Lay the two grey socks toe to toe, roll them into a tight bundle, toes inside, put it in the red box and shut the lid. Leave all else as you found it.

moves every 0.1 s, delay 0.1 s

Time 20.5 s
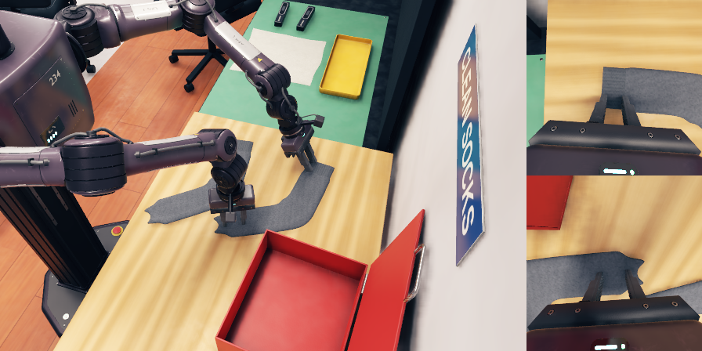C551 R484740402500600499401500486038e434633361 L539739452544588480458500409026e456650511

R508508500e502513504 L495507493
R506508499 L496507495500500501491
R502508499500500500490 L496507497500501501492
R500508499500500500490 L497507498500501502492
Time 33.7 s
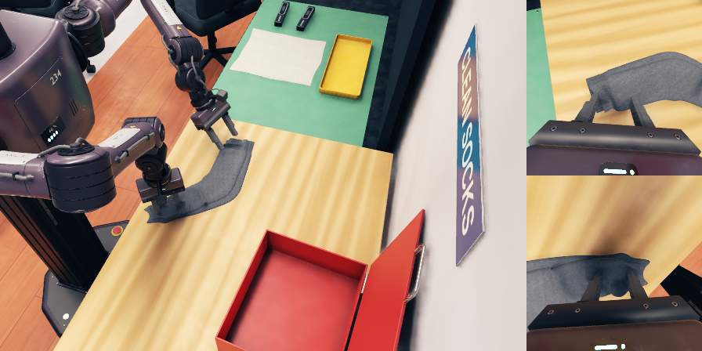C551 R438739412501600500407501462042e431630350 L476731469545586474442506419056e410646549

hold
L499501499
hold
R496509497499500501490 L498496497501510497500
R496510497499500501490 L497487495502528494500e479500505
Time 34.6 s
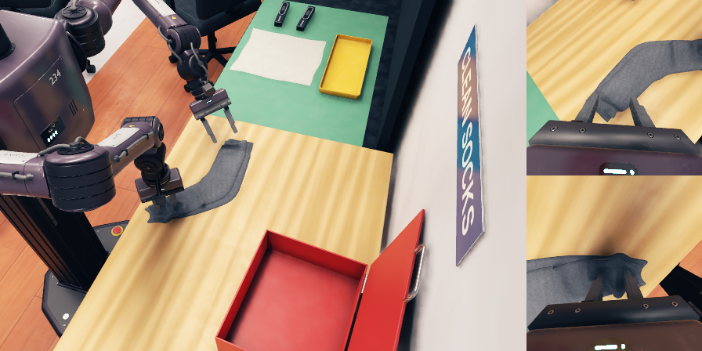C551 R437739412501600500407501462032e431630350 L474722466539578451408529472056e397645551

R499510498500500501490 L499476492502538471500e476498501
R498510498500500500490 L497477492502537469500e479498501
R498510498499500500490 L495481491503535468500e485498500
R498510498499500501492 L494484488503533465500e489499501
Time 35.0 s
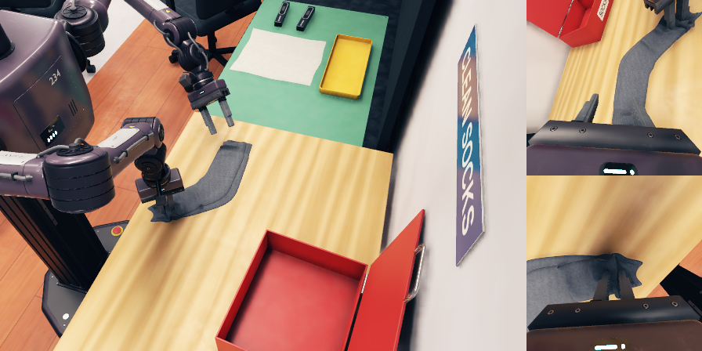C551 R437739412501600500407501462014e431630350 L473711462538562431430568522056e388644551

R500505499500500501493 L492489485503529461500
R501496499 L490494482503525459500
R504486501e497485501 L489496480504523457500
R507478503e496481502 L488496480504521456500
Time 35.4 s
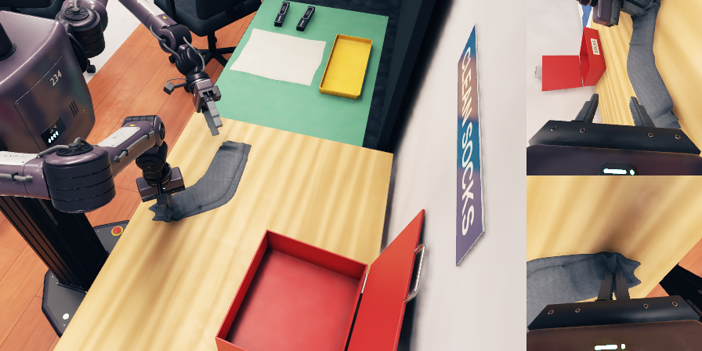C551 R439736412500600500407500462005e431628350 L470708455539542418494590544056e387643551

R511473505500499500495 L487497481505518455500
R517470507 L488497482506514454500
R523469508 L490497482506511453500
R525470509 L490498483506509453500e531501497
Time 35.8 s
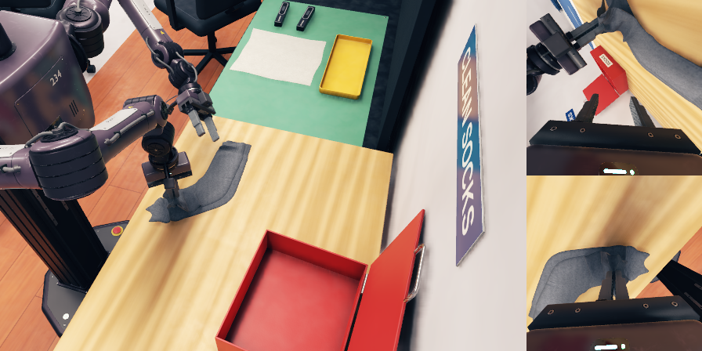C551 R446723416500600500408500462004e429620352 L465706447541521411562565544056e394643551

R526469511 L490498484506507454500e536503495
R526469511 L490498485505506457500e533509495
R525469511 L491498487504505465500e524510496
R525470510 L493498491503504476500e515507496
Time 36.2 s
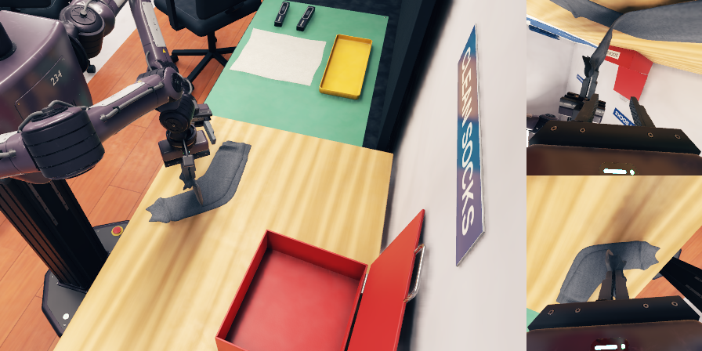C551 R458709421499600500408499462004e427614358 L461705441540503408591512540056e407646549

R521474508 L495499494502502486500
R515481506
R509489504
hold
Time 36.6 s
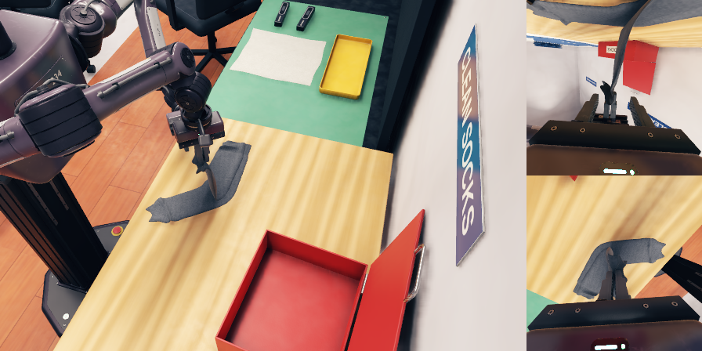C551 R466700424500600500408500462004e426610363 L460704439538500408592500538056e410647548

hold
hold
hold
hold
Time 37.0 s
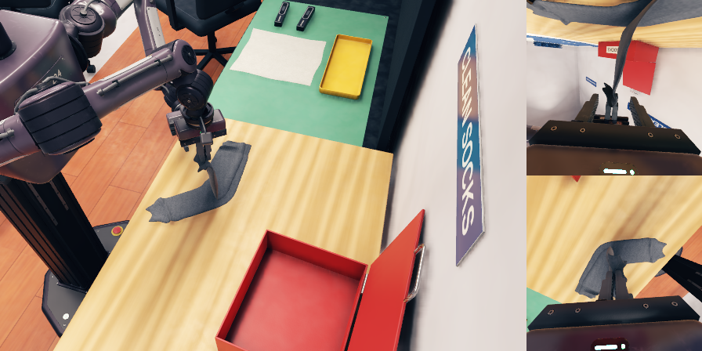C551 R466699424500600500408500462004e426610363 L460704439538500408592500538056e410647548

hold
R497502499
R491506496499500502500
R482511492498500505500
R472518488496500508500e501504499
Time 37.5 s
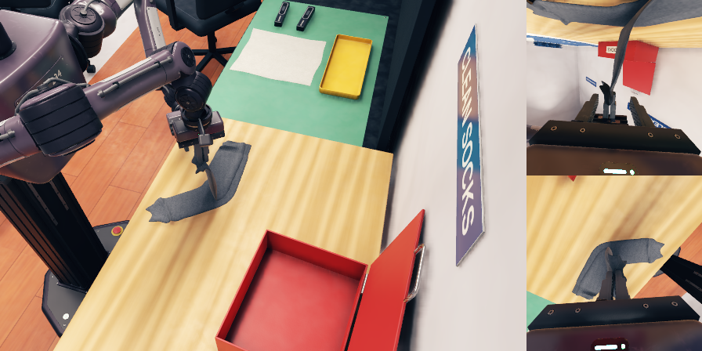C551 R462702423496600498408496462004e427611362 L460704439538500408592500538056e410647548

R464523485495500510500e500500502
R462526485495500511500e501502501
R463527485496501511500e504509500
R466528486496501511500
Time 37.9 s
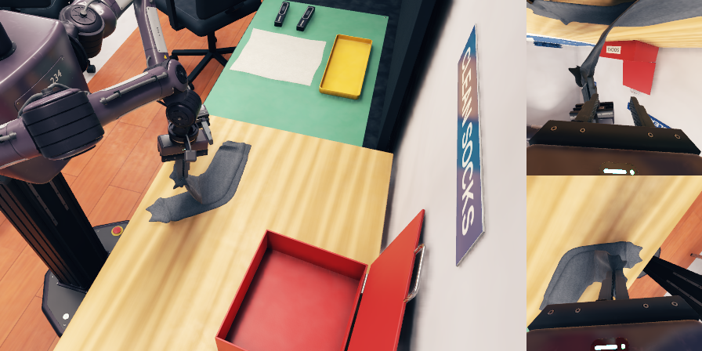C551 R447713416480598491410478463004e428613362 L460705439538500408592500538056e410648549

R469528487496500510500
R472529488496500509500
R474528490497500508500
R480523492498500507500
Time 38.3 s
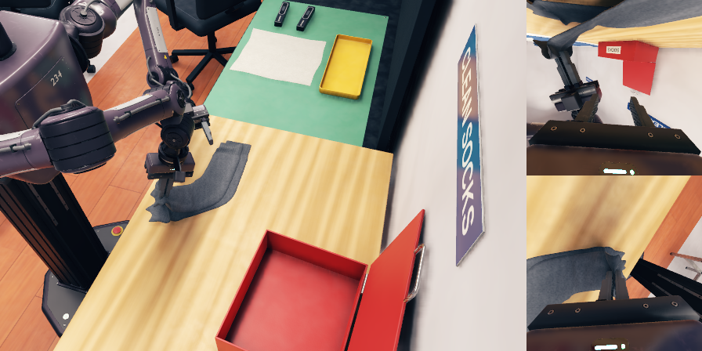C551 R435725411467593486414464465004e431622362 L460704439538500408592500538056e410648549

R486517494498500504500
R495516497500500500500
R501517501502500495500
R506516501504500489500
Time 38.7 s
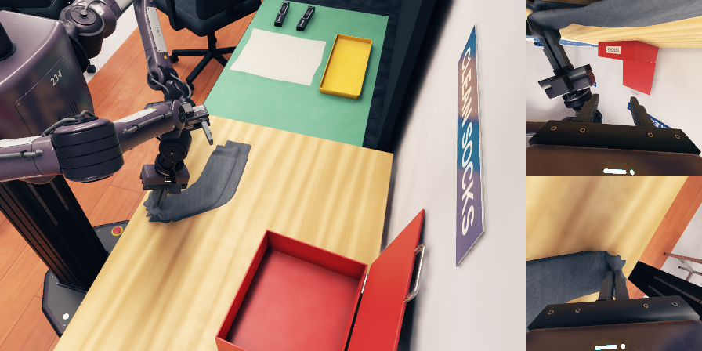C551 R432732410466593486414463465004e432627361 L460704439538500408592500538056e410648549

R507515502506499485500
R505513502507500483500
R503511502507500483500
R502507501506500485500
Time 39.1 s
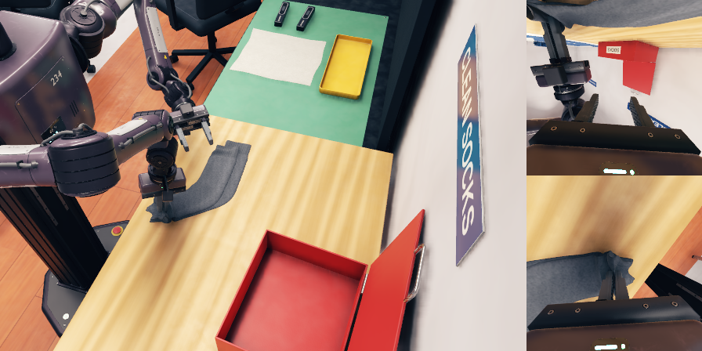C551 R435738411492600496408491462004e432627354 L460704439538500408592500538056e410648549

R500505500505500489500
R500504500503500494500
hold
hold
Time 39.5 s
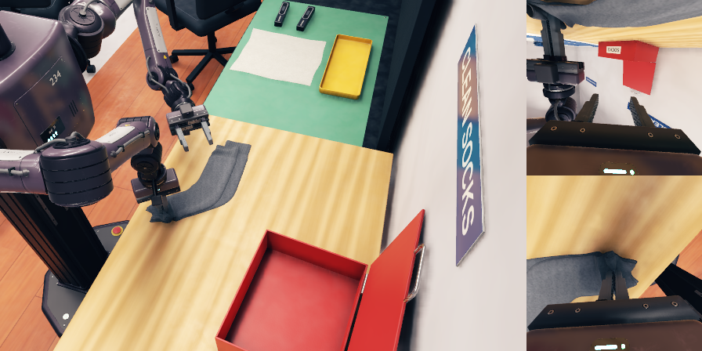C551 R435738411499600500407499462004e431627351 L460705439538500408592500538056e410648549

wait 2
R500501499500500499540
R500498499500500499540
R501494500500500500540
R501491500500500500540
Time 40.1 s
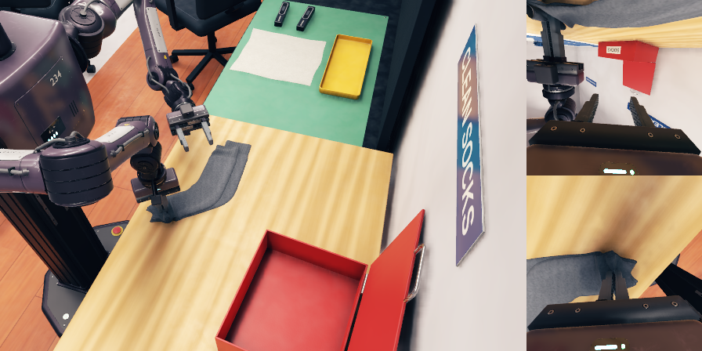C551 R435737411500600499407500462013e430626351 L460705439538500408592500538056e410648549

R502494501500500500534
R503498501
R504502501
R503505501
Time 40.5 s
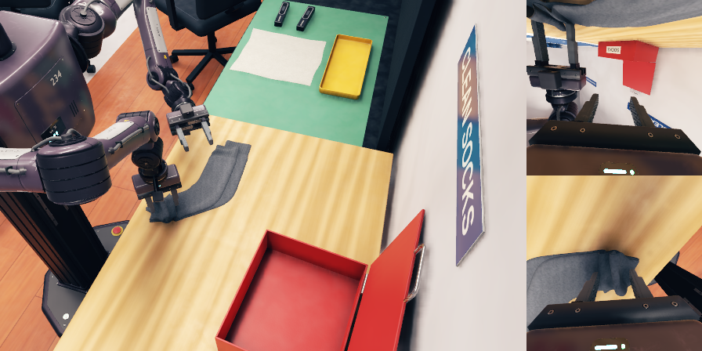C551 R437735412500600499407500462054e430625351 L460704439538500408592500538056e410648549

R500508500
R499510499
R499512499
R499511500
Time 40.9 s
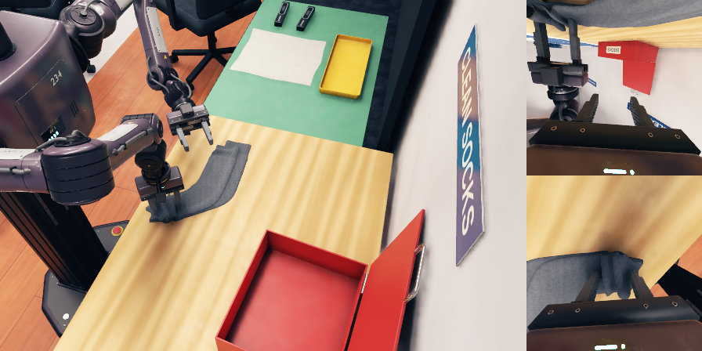C551 R437739412500600499407500462054e431628352 L460704439538500408592500538056e410648549

hold
R499507499
hold
hold
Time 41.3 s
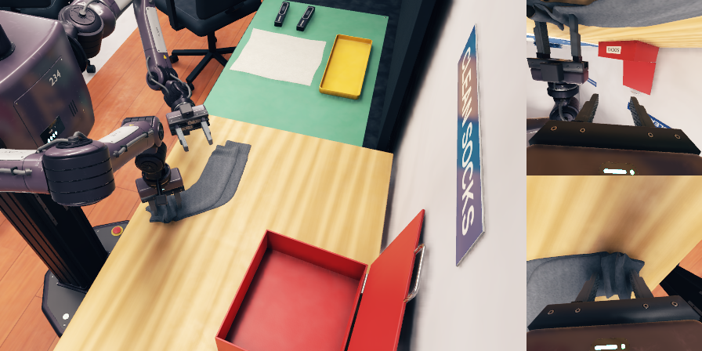C551 R437739412500600499407500462054e431628352 L460704439538500408592500538056e410648548

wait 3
R498508499500500500490
R498509499500500500490
R499509499500500500490
R498509499500500501490
R498509499500500501490
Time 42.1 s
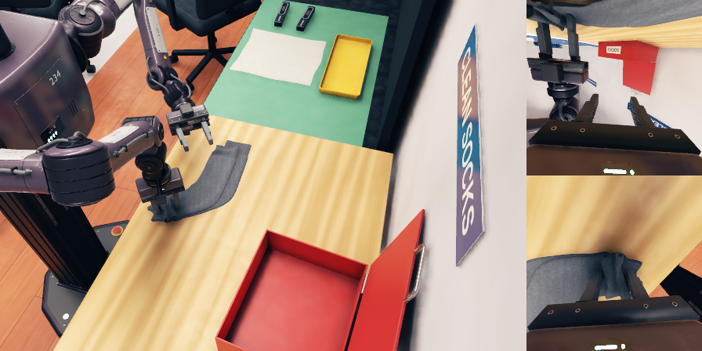C551 R438739412500600500407500462044e431628352 L460704439538500408592500538056e410648548

R498509499500500500490
R498509499500500500490
hold
R497509499500500501490
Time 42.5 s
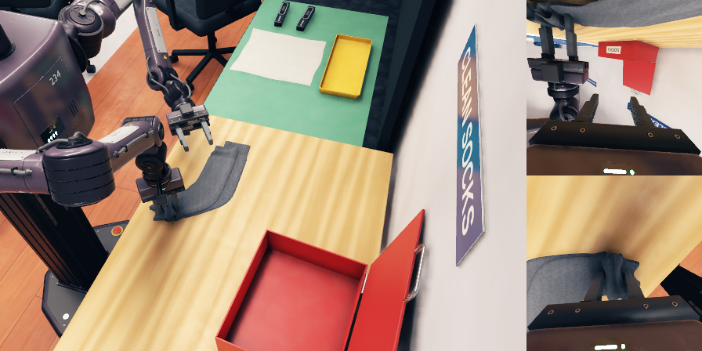C551 R438739413501600500407500462035e431628352 L460704439538500408592500538056e410648548

R497509498500499501490
R497509498500499500490
R497508498500500500490
R497504498500500501491
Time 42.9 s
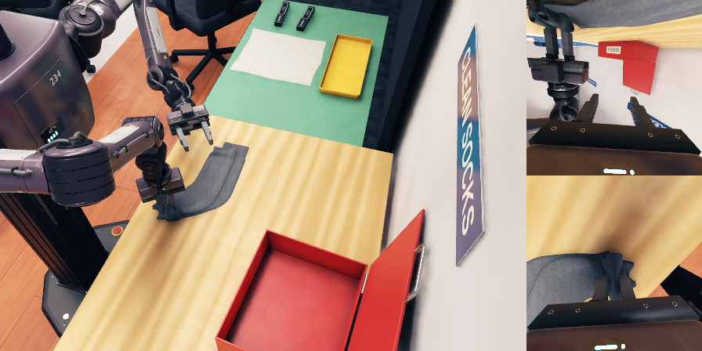C551 R438739413501600500408501462017e431628352 L460704439538500408592500538056e410648549

R498499499500500501492
R501491500500500500495
R503484501
R505481502
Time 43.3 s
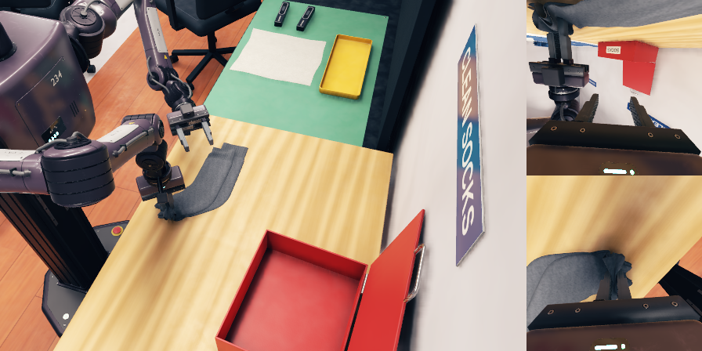C551 R439734413500600500408500462008e430626351 L460704439538500408592500538056e409648549

R506483503
R504490502
hold
hold
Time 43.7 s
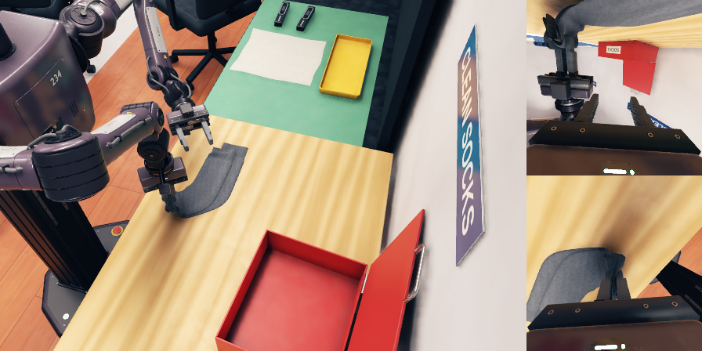C551 R441730414500600500408500462007e430623351 L460704439538500408592500538056e409648549

hold
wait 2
R506493502
R514484505
R521475509
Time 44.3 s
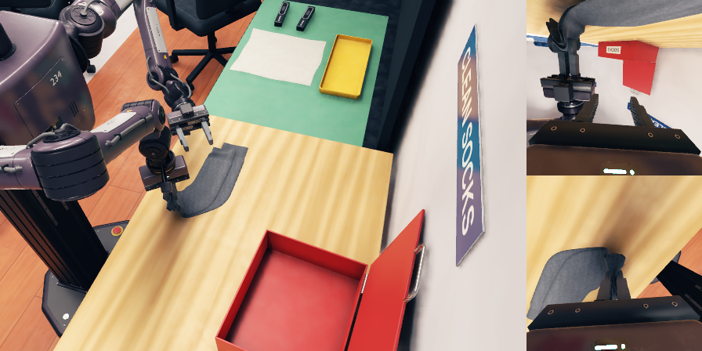C551 R444727415500600500408500462007e429621351 L460704439538500408592500538056e410648549

R525469511e496481513
R527466511e495479515
R528465511
R528466511
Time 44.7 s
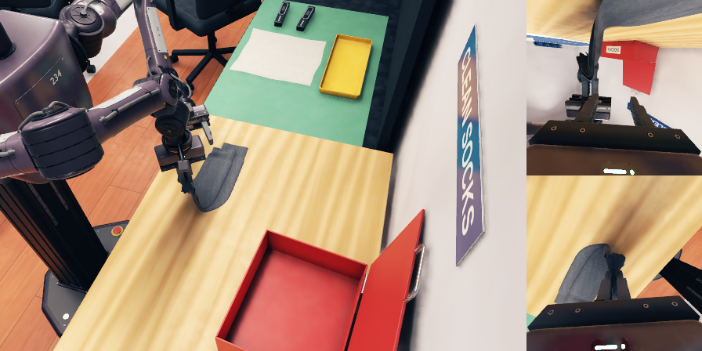C551 R456712420500600500408500462007e427614357 L460704439538500408592500538056e410647548

R526468511
R520474508
R513482506
R506492503
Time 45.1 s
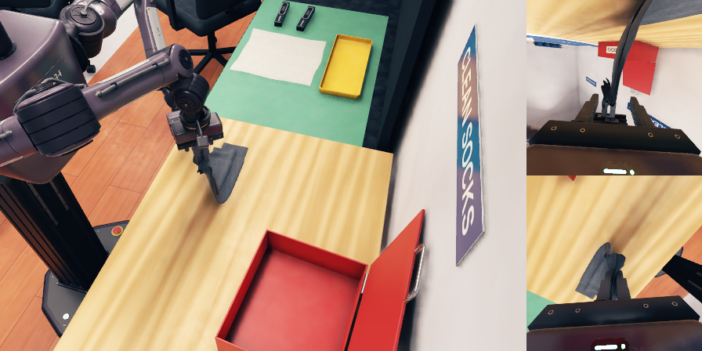C551 R465700424500600500408500462007e426609363 L460704439538500408592500538056e410647548

R501498500
hold
hold
hold
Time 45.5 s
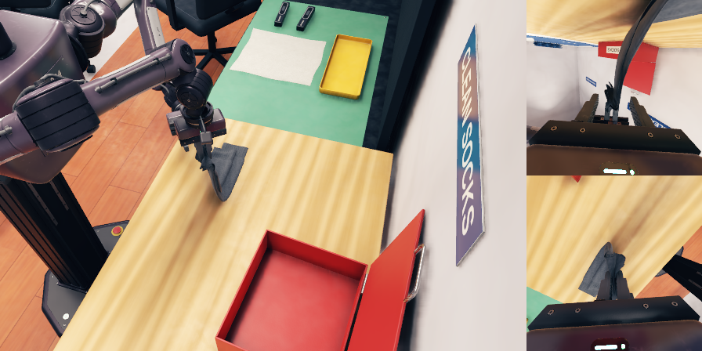C551 R466699424500600500408500462007e426609364 L460704439538500408592500538056e410647548

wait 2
L503500489500500500506
L508499479
L512499471
L513500468
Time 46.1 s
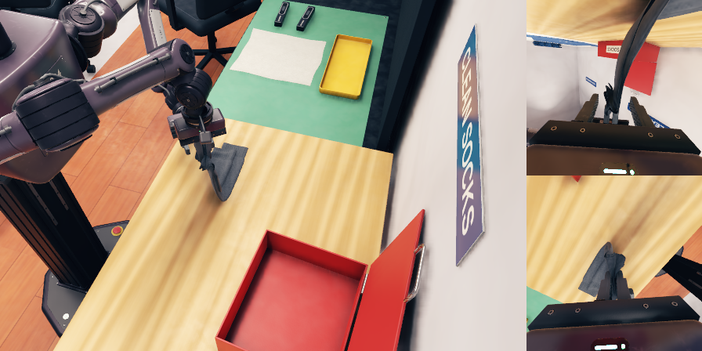C551 R466699424500600500408500462007e426609364 L463704434538500408592500538056e417651546

L510500472
L507499479
L503499488
L500500496
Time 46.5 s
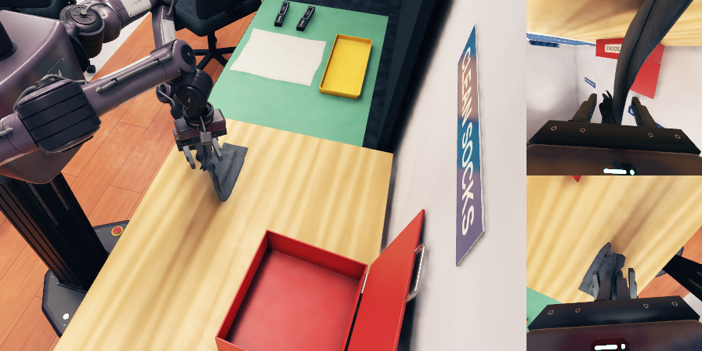C551 R466699424500600500408500462007e426609364 L468704422538499408592500538062e426655541

hold
hold
L499501499500500500460
L499501498500500500460
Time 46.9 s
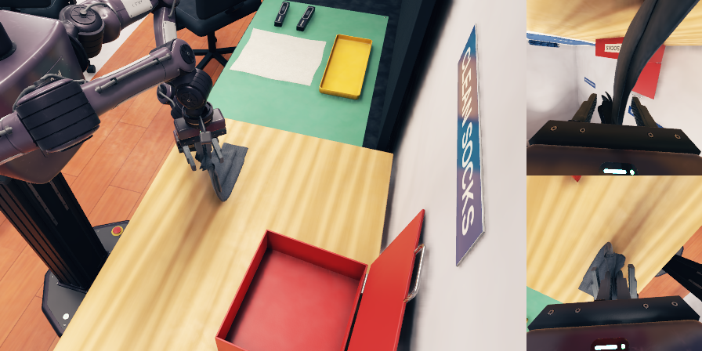C551 R466699424500600500408500462007e426609364 L468704422538500408592501538062e426655541

L499501498500500499460
hold
L499501500501500500460
L499500500501500500462
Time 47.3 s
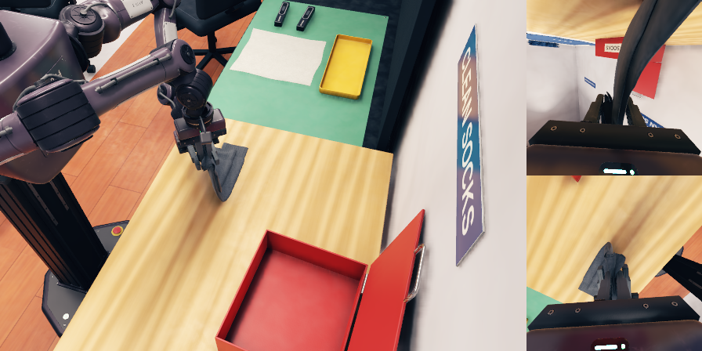C551 R466699424500600500408500462007e426609364 L468704422538500408592500538023e426655541

L499500499500500500500
hold
hold
hold
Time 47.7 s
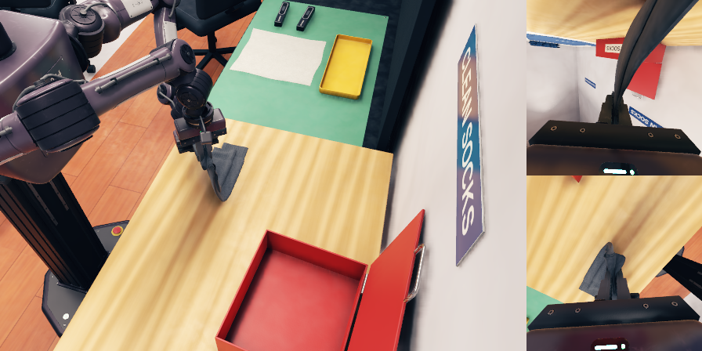C551 R466699424501600500407501462007e426609364 L468704422538500407593500538006e426655541

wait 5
R498500499500500501540
R498499499499500501540
R497499499499500500540
R498497498500500500540 L499501500500500501500
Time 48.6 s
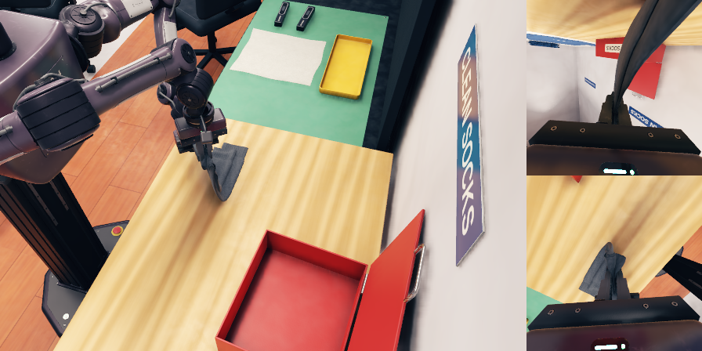C551 R466699424501600499407500462007e426609364 L468703422538500407593500538006e426655541

R501494491500500501540 L499501500497500507500
R505491482501500501540 L499500499494500514500
R508490477506501501540 L499497498490501525500
R509490474512503502540 L499494496486502535500
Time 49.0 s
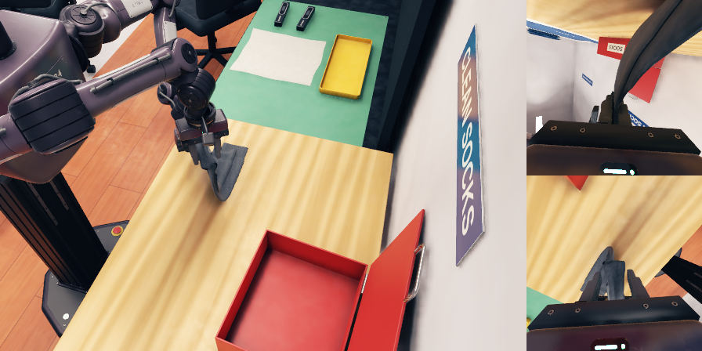C551 R469695418499600503407501463058e424608357 L468703422538500407590525536006e426655542

R510491473520505503540 L499490493484503542500
R510493474527506504533e486520436 L499486491483504546500
R509493475530507504500 L499481490484505547500
R506493477530507505500 L499478490484506547500
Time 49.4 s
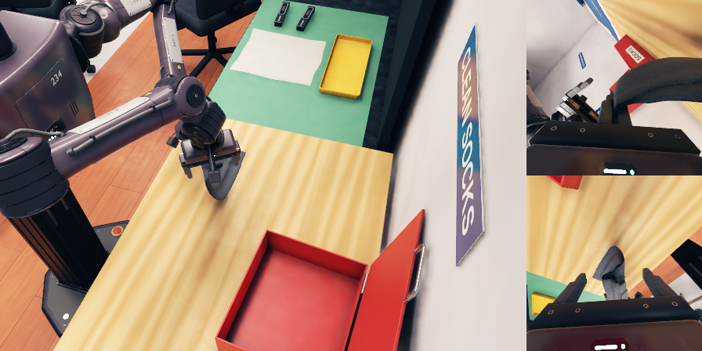C551 R474691407496592540404507473106e418616330 L468697418533500405554582519006e424653543

R500492479529506505500 L498475488485506548500
R496492481527506504500 L499473487486507548500
R493493483525506503500 L499470486488507549500
R490493485523505503500 L499469485489508550500
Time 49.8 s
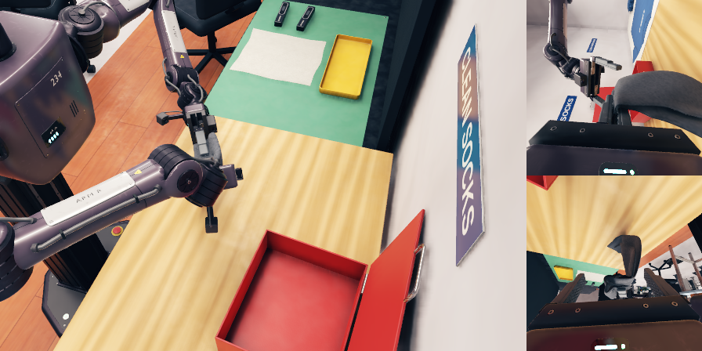C551 R473688399496567574402510486106e406632310 L468684413523500403485599496006e424651543

R487493485523505504500 L499468485491508550500
R485493486523505504500 L499467485492508549500e511493495
R483493486523505504500 L499467484493508550500
R482492486523505504500 L499467484495508550500
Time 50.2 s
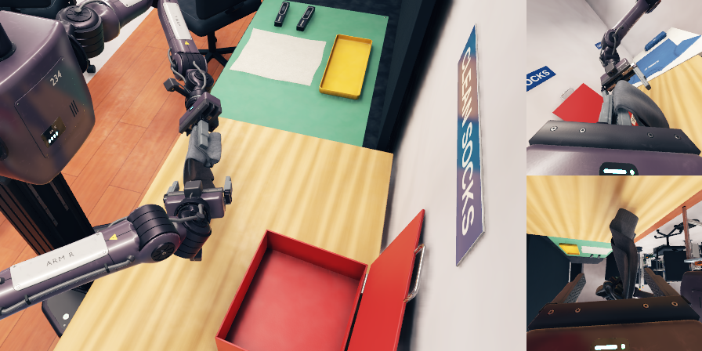C551 R467684392499538593400507496106e392646300 L469670406510500401421561492006e428649541

R482492485522505503500 L499468485497508550500
R483492485522505503500 L499468486498508551500
R486494487519504503500 L500470487500507551500
R489496490514503502500 L499472488501507551500e517494488
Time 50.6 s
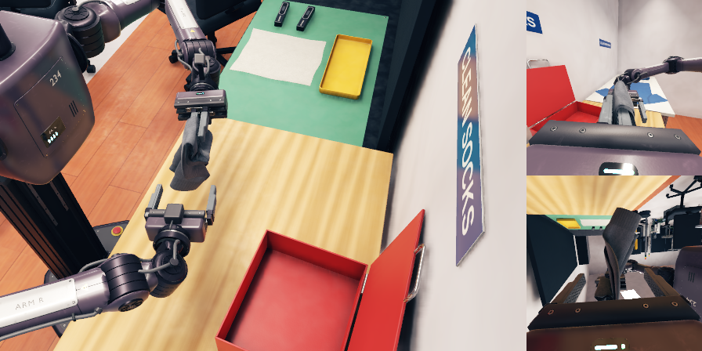C551 R460680385505507600400502505106e377657296 L469655399499500400401488501006e434648537

R494498496508502501500 L500475489502506551500e515494490
L500477490503506550500e515496489
R499500501 L499481492504505550500
L499484494505504548500
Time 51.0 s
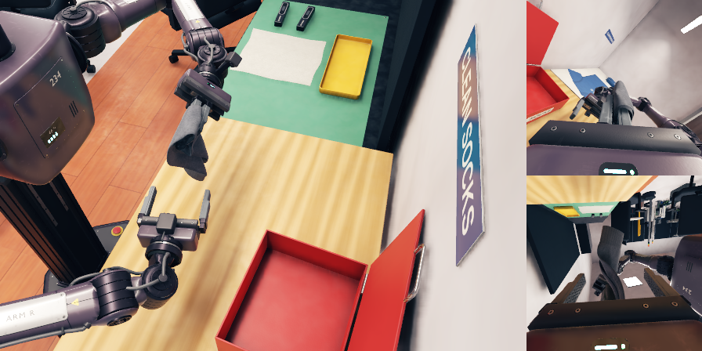C551 R459680384507500600400500507106e374659295 L469644394489500401444417506006e439646533

L499490496504502535500
L499496499502501520500
L499499500501500513500
L499499500501500512500
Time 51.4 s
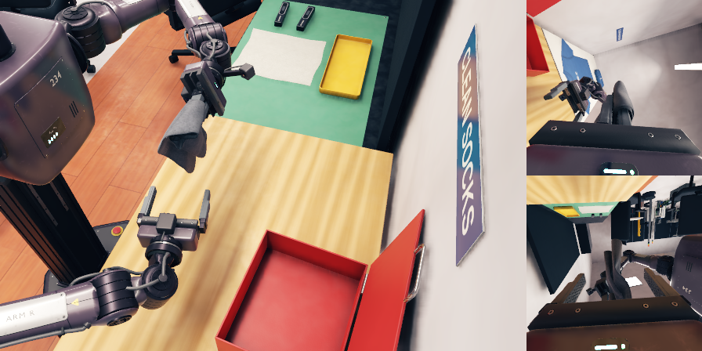C551 R459680384507500600400500507106e374659295 L469642393488500401470405504006e441647532

L498499500502501512500
L498499499502501512500
L498499498502501512500e504518495
L498499498502501511500e506538489
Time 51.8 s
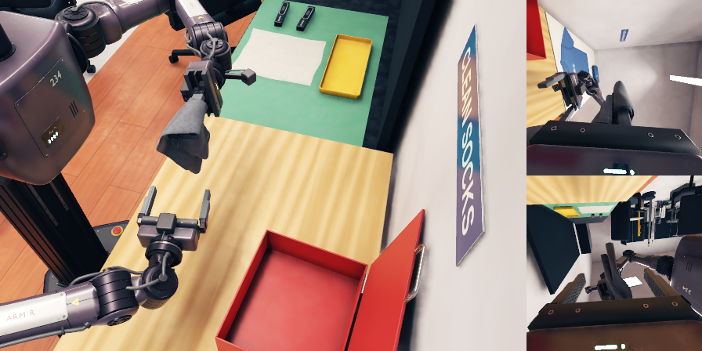C551 R459680384507500600400500507106e374659295 L468641392486500401490400501006e442650530

L499500501501500510500e503544488
L500500502501499510500e502545484
L500500502501499508500e502536484
L500499502500500504500
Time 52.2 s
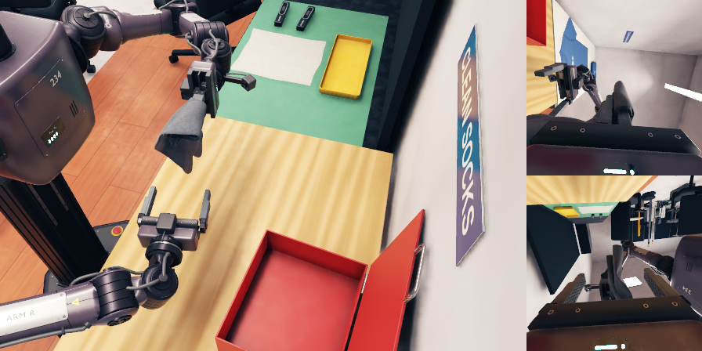C551 R459680384507500600400500507106e374659295 L469641393486500401503400499006e442668525

hold
hold
L499500501
hold
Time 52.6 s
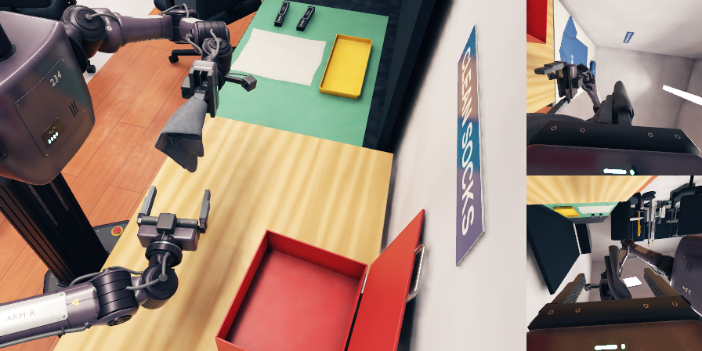C551 R459680384507500600400500507106e374659295 L469641393486500401503400500006e442669525

hold
R500500502 L499500502
hold
hold
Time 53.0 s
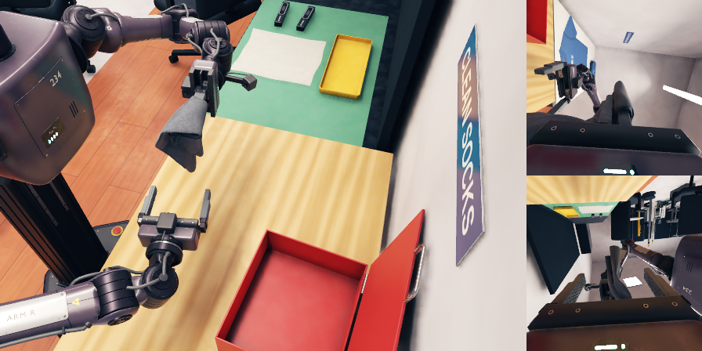C551 R459680384507500600400500507106e374659295 L469641393486500401503400500006e442669525

hold
hold
hold
hold
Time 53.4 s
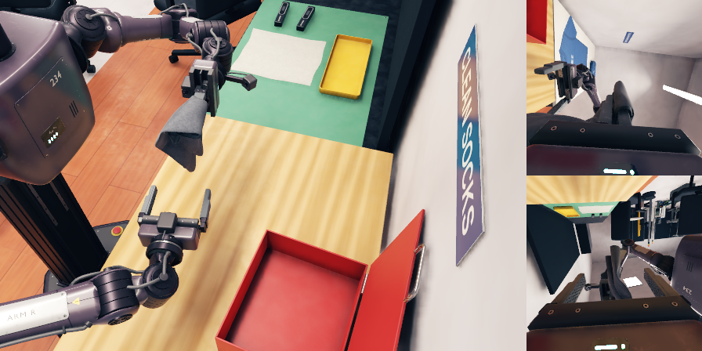C551 R459680384507500600400500507106e374659295 L469641393486500401503400500006e442669525

hold
hold
hold
hold
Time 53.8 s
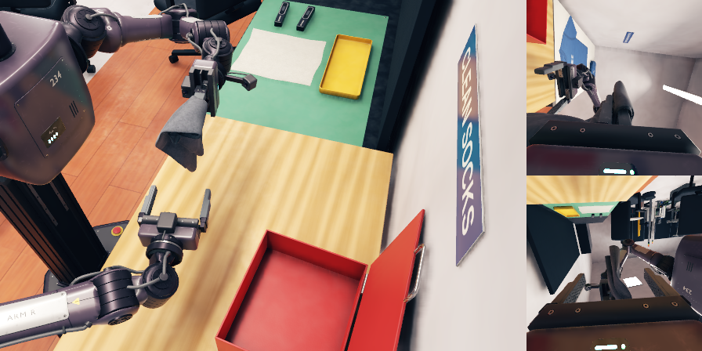C551 R459680384507500600400500507106e374659295 L469641393486500401503400500006e442669525

R501499511500496500500
R504497523500493500500e526501507
R508495534500490500500e539500512 Le501503498
R509494541500488500500
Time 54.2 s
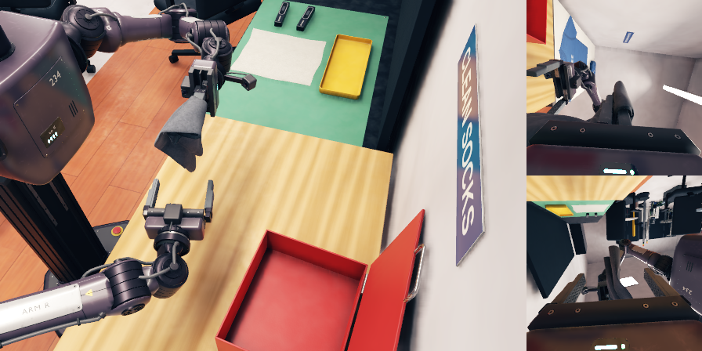C551 R462678395495500600400500495106e384659298 L469641393486500401503400500006e442669525

R507494544499488500500
R504495542499491500500
R499497539500495500500
R495499536500498500500
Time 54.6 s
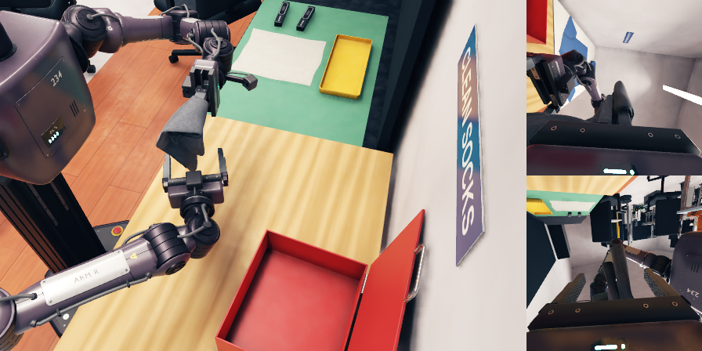C551 R464676412483500599401500483106e400661306 L469641393486500401503400500006e442669525

R494500529
R495500521
R497501511
hold
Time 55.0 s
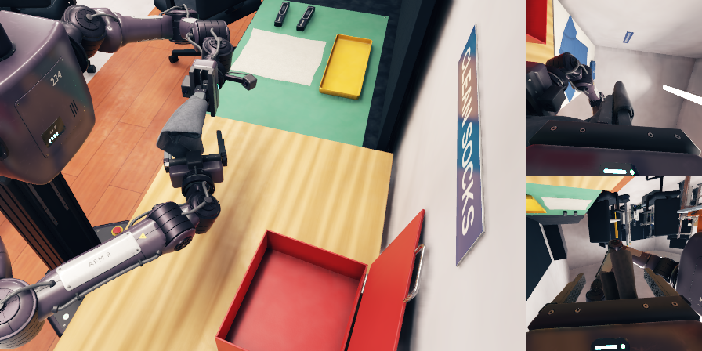C551 R462676422483501598402500483106e404663309 L469641393486500401503400500006e442669525

R499501500
hold
hold
hold
